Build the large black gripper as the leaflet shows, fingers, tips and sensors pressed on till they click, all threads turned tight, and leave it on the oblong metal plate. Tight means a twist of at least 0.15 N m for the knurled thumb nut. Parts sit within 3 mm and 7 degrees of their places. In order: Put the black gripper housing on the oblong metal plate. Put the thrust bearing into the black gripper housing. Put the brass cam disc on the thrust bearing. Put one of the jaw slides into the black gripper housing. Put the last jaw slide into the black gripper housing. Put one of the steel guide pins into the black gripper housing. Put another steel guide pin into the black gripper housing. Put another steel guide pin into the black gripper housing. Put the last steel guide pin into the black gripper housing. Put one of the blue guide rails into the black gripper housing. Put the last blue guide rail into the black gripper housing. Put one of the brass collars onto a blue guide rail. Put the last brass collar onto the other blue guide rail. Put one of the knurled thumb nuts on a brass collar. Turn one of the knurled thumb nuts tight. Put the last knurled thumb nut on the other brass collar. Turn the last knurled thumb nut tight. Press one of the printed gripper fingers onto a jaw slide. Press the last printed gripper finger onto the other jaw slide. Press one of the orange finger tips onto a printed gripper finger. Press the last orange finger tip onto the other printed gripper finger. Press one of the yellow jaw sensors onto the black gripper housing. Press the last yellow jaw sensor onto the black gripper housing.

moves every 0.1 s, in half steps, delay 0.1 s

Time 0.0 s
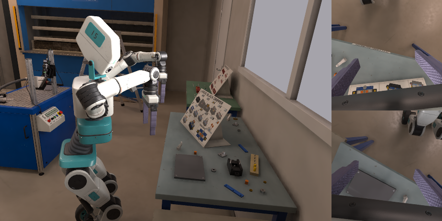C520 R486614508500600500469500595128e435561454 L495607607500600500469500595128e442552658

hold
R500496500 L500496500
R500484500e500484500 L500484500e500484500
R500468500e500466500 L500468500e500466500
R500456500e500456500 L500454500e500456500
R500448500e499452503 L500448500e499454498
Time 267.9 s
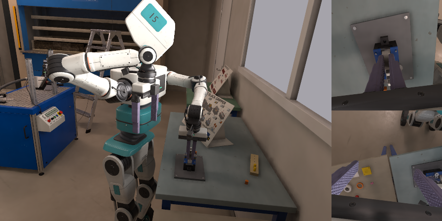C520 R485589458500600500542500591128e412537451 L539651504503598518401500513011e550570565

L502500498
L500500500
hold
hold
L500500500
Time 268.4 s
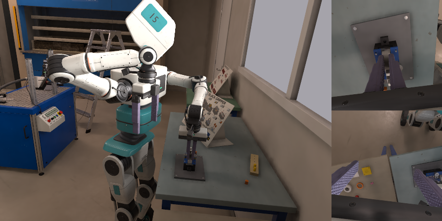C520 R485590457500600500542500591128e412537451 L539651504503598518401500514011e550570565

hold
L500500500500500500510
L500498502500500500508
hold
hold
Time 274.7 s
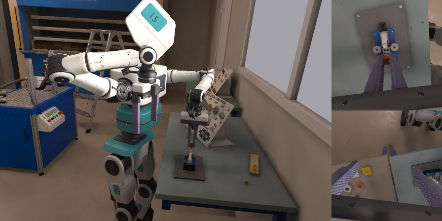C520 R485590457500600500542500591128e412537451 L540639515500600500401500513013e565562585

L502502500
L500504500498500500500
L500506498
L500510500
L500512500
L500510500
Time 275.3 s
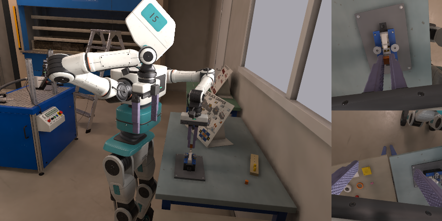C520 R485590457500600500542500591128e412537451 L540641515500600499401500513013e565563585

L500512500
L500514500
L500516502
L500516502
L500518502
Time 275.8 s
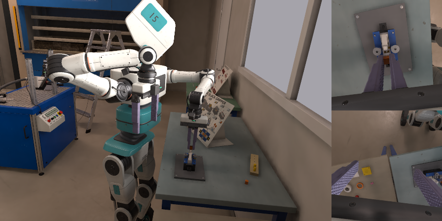C520 R485590457500600500542500591128e412537451 L540643514500600499401500513013e565563585

L500520502
L500516502
L500516502
L500520502
L500522502
L502500500500500500500
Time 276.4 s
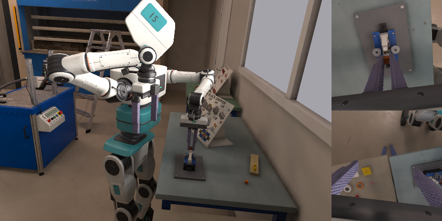C520 R485589458500600500542500591128e412537451 L540644514500600499401500513013e565564585

L502498500
hold
L500500500
hold
hold
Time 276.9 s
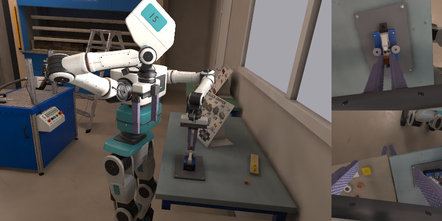C520 R485589457500600500542500591128e412537451 L540644515500600499401500513013e565564585

L500498500500500500510
L500498502500500500508
hold
L500498500
hold
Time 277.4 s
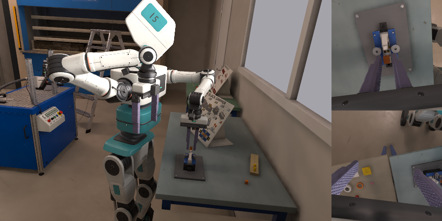C520 R485590457500600500542500591128e412537451 L540643515500600499401500513021e565564585

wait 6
L500502500
hold
hold
hold
L500476500
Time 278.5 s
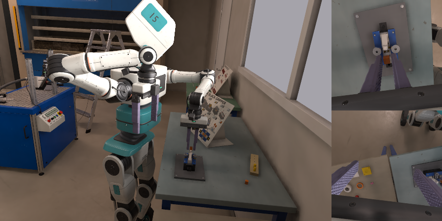C520 R485590457500600500542500591128e412537451 L540643515500600499401500513021e565564585

L502454502500502500509
L514450512502506500500
L531456527502510500500
L563474551504520500500
L590492574506530498500
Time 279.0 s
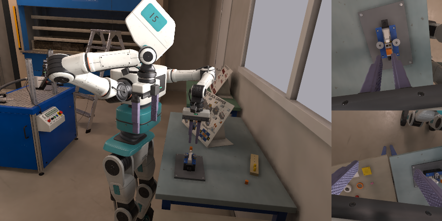C520 R485590457500600500542500591128e412537451 L545633519500600500402500520025e568559593

L602504584506534498500
L604512584506536498500
L604538584506536498500
L604568584506534498500
L604588584506534496500
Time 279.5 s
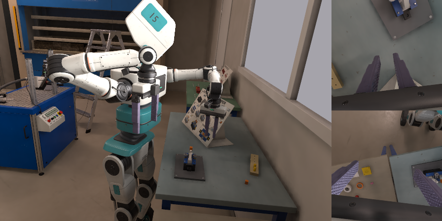C520 R485590457500600500542500591128e412537451 L574638541502600504414500550030e573564615

L602594582504534496500e503536558
L582578568504530496500e501530542
L559554547502522496500e499522528
L531528523e500510514
hold
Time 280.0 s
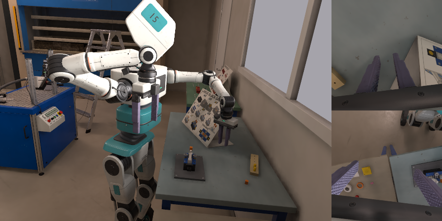C520 R485590457500600500542500591128e412537451 L595659559506600506429500571030e574572626

hold
hold
hold
L500500500
B500500497
B498500489
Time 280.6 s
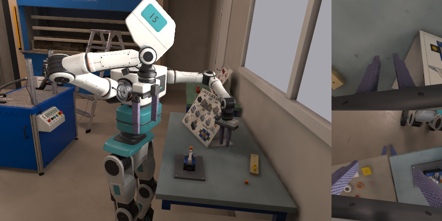C520 R485590457500600500542500591128e411537451 L596659559506600506429500571030e574572625

B497500477
R498494500 L498494498 B495500464
B494500453
R498498500 B492500444
L500500498500502500500 B491501437
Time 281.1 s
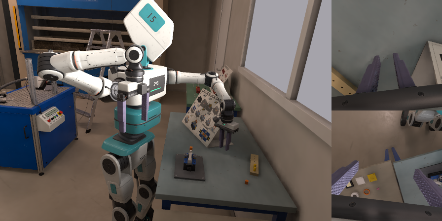C520 R469589456500600500553500585128e392537461 L591658543507600505439500579030e578572609

R498500500 B490501431
R498500500 B490501426
B490501424
B490501425
B490500428
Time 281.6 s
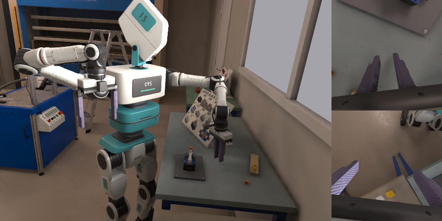C520 R432589461500600500574500567128e359537488 L574658511508600503463500593030e579572577

B491500431
B491501437
L500500500 B492501446
B494500456
B496500466
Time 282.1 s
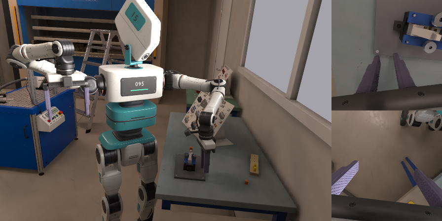C520 R402589474500600500588500547128e339537515 L552658488509600501486500599030e574572553

L502500499 B497500477
R502500499 L503500500 B499500490
R504506499 L502506503500498500500
R503506497
hold
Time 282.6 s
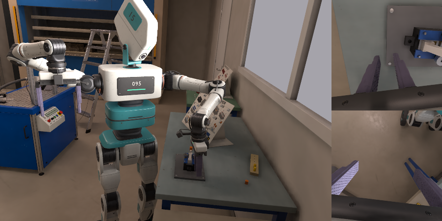C520 R397590477500600500591500542128e336537519 L547659484509600501491500600030e573572549

hold
hold
hold
L530500499500508500500
L563498498500516497500
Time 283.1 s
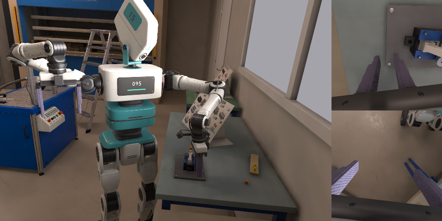C520 R396590477500600500591500542128e336537520 L547659484509600501492500600030e573572549

L597500499499524496500
L623500496499532496500
L634500498501536494500
L634500495499536493500
L634500495498536494500
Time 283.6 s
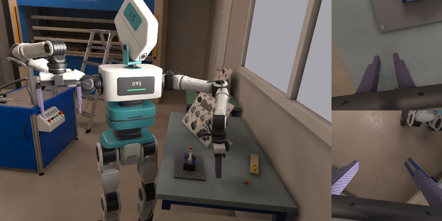C520 R397590477500600500591500542128e336537520 L581659483513599497523500597030e578573557

L630500496498534494500
L606504497498528494500
L574508497498520494500
L539506497499512496500
L512502498499504498500
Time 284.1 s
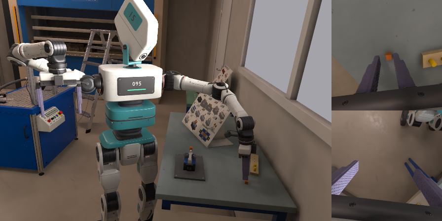C520 R397590477500600500591500542128e336537520 L606660482515599493543500590030e578576558

hold
hold
hold
L499498498
L499496498
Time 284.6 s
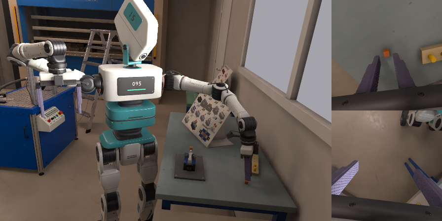C520 R396590477500600500591500542128e336537520 L606660482515598492544500590030e578576558

L499496498
hold
hold
L501516502
L500530503
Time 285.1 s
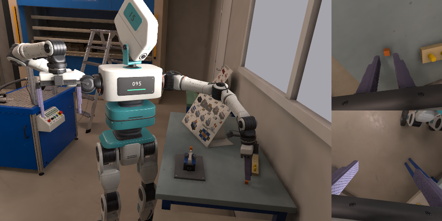C520 R396590477500600500591500542128e336537520 L606660482515598492544500590030e578577558

L500538503502502499500
L500534500
L500520500500500500500
hold
hold
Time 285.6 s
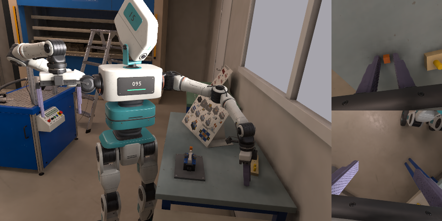C520 R396590477500600500591500542128e336537520 L606667482516598493544500590030e578580557

L500500500500500500470
hold
hold
hold
hold
hold
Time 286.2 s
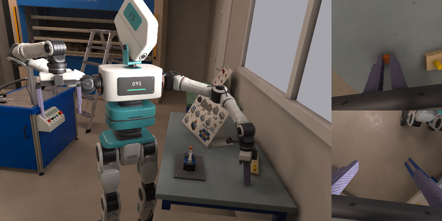C520 R396590477500600500591500542128e336537520 L606667482516598493544500590013e578580557

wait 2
L496478501500502500500
L487452506500508500500
L454426516500524500500e525452544
L420408528501542502500e527444563
L398398539501554502500e524444568
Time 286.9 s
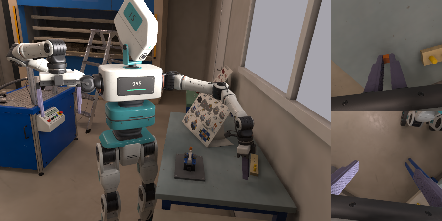C520 R397590477500600500591500542128e336537519 L596652485515598489560500580013e582571566

L383400543501562502500e518458565
L377424545504566502500e510468548
L377452545504566502500
L375478546504566502500
L375494546501566502500
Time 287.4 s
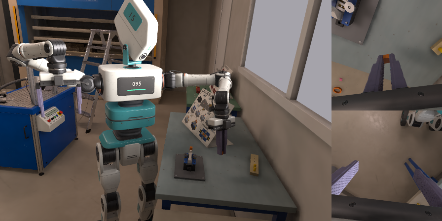C520 R396590477500600500591500542128e336537520 L567635496508598484593499538013e585563579

L379500544501564502500
L387504542501560502500
L420516528503544503500
L456526515503524503500
L482524507501510502500
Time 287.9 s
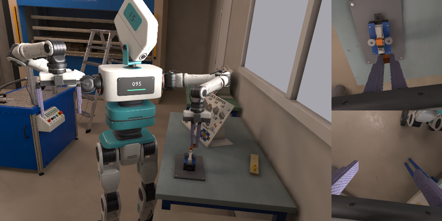C520 R396590477500600500591500542128e336537520 L540636507499599483599499488013e585564578

L496512501
hold
L500502500
hold
hold
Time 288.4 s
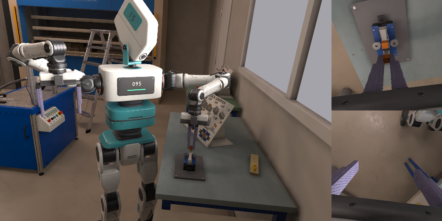C520 R396590477500600500591500542128e336537520 L539639507498599483599500486013e585565578

hold
L500502500498500501500
L500506500
L500508500
L500510500
L500512500
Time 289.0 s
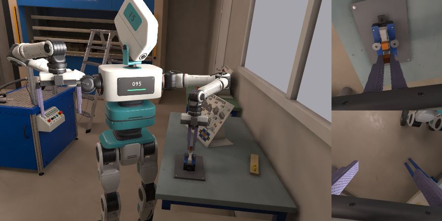C520 R397590477500600500591500542128e336537520 L539640507497598482599500486013e586566579

L500512500
L500514500
L500516500
L500516500
L500518500
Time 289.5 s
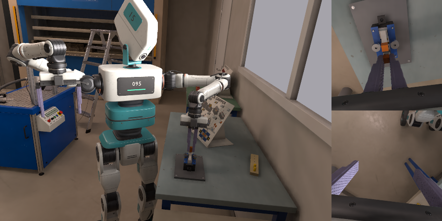C520 R396590477500600500591500542128e336537520 L539642507498598482599500486013e586567579

L500520500
L500518500
L500518500e500498497
L500520500
L502502499
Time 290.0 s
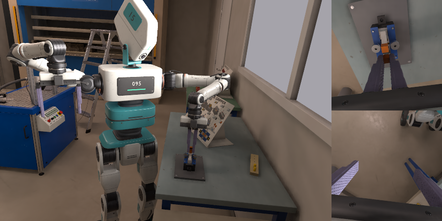C520 R396589477500600500591500542128e336537519 L539643507498598482599500486013e586566578

hold
hold
L500502500
hold
hold
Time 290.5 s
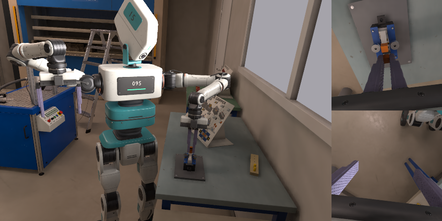C520 R396590477500600500591500542128e336537519 L539643507497598482599500486013e586566578

L498502501500500500510
L498502501500500500508
hold
hold
hold
hold
